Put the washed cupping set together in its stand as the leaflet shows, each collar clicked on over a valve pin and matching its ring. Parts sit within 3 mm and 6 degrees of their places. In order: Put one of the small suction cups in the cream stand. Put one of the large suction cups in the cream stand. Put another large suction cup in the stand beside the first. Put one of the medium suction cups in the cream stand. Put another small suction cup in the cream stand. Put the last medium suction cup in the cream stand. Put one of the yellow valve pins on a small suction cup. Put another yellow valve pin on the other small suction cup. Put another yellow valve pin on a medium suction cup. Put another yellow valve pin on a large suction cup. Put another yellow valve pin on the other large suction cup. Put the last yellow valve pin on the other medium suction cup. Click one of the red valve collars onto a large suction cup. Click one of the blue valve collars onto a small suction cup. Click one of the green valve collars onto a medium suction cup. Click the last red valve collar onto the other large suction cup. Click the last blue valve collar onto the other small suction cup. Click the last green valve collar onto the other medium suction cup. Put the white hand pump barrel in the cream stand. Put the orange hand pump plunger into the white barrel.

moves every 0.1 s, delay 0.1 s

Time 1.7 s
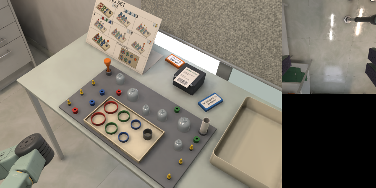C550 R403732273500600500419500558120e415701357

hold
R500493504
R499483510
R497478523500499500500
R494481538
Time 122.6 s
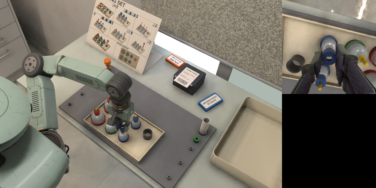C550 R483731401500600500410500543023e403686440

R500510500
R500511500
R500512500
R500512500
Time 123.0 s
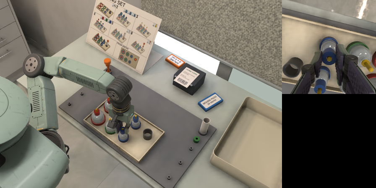C550 R483735401500600500410500543023e403688441

R500510500
R500510500
R500512500
hold
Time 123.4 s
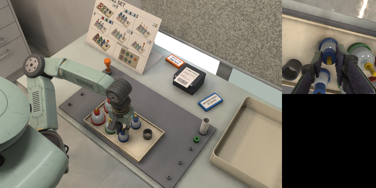C550 R483737401500600500410500543023e403689441

hold
R500506500
R500501500
R500498500
R500495500
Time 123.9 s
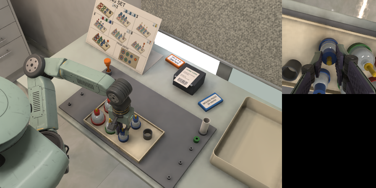C550 R483737401500600500410500543023e403689441

R500495500
hold
hold
R500502500
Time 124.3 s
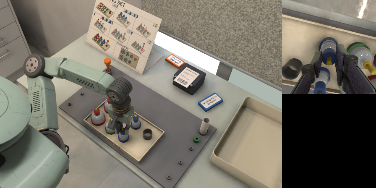C550 R483736401500600500410500543023e403689441

R500505500500500500512
hold
hold
hold
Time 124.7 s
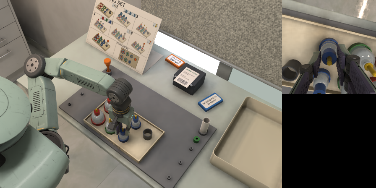C550 R483737401500600500410500543031e403689441

R500498500
R501488500
R503475500500500500504
R512464499e512480492
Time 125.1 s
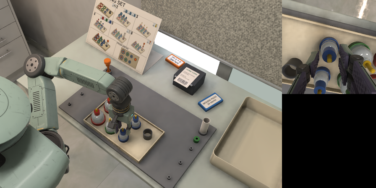C550 R483734401500600500410500543035e403689441

R523462499e524479493
R538478499e544494502
R548500499e554505506
R555514499
